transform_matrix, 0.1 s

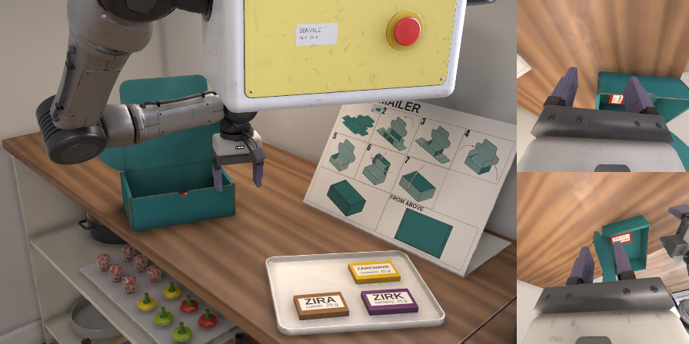R 551 -16 1049, -1 1 -100, -100 2 1, 34. L 367 39 909, 0 -1 -100, 0 100 -1, 74. Base. Camera -707 275 1402, 89 -23 -39, -25 -97 0
right matrix: -0.020 -1.000 -0.005 0.551 -1.000 0.020 0.007 -0.016 -0.007 0.005 -1.000 1.049; gripper: 0.034
left matrix: -1.000 0.001 -0.001 0.367 0.001 1.000 -0.007 0.039 0.001 -0.007 -1.000 0.909; gripper: 0.074
base: 0.000 0.000 0.000

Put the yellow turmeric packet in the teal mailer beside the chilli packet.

left matrix: -0.966 0.258 -0.002 0.328 0.258 0.966 -0.006 0.012 0.001 -0.006 -1.000 0.902
